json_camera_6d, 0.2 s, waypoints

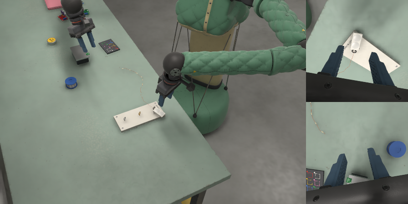R -293 -251 1447, 24 80 55, -62 56 -54, 40. L 51 -10 1305, -14 61 78, -62 56 -54, 48. Camera 1876, 3 -67 -74
{"right": {"position": [-0.293, -0.251, 1.447], "rotation": [0.745, 0.218, -0.631, -0.624, 0.562, -0.542], "gripper": 0.040}, "left": {"position": [0.051, -0.010, 1.305], "rotation": [0.771, 0.561, -0.301, -0.622, 0.563, -0.544], "gripper": 0.048}}

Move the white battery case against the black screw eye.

{"right": {"position": [-0.293, -0.251, 1.446], "rotation": [0.745, 0.218, -0.631, -0.624, 0.563, -0.542], "gripper": 0.040}, "left": {"position": [0.053, -0.015, 1.297], "rotation": [0.771, 0.560, -0.302, -0.622, 0.564, -0.542], "gripper": 0.048}}
